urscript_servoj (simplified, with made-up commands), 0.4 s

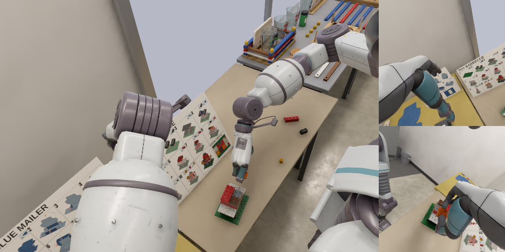R joints 77 45 -91 122 94 -46 -43, 406 29 133, -7 15 -99, -28 95 16, 14, tips 24 34 134, 26 80 136, 9 56 80. L joints 105 80 -66 134 78 -86 53, 520 328 506, 0 0 -100, -100 0 0, 119, tips 22 14 152, 30 -130 154, 6 -130 154. Torso joints 535. Base. Camera 110 517 1052, 50 -46 -74, -76 -64 -12
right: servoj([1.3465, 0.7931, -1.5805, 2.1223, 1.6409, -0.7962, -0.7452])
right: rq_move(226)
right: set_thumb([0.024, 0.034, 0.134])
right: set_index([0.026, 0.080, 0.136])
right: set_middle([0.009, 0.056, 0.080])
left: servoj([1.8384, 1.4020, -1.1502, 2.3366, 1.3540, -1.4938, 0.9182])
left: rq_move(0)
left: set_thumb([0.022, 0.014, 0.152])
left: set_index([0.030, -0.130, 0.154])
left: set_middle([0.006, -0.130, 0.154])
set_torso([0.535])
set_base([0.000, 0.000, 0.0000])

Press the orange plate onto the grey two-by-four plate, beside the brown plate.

right: servoj([1.3018, 0.7199, -1.6023, 2.1304, 1.4410, -0.6908, -0.5138])
right: rq_move(255)
right: set_thumb([0.024, 0.037, 0.132])
right: set_index([0.026, 0.076, 0.134])
left: servoj([1.8391, 1.4009, -1.1497, 2.3378, 1.3541, -1.4950, 0.9200])
set_base([0.000, 0.000, -0.0001])
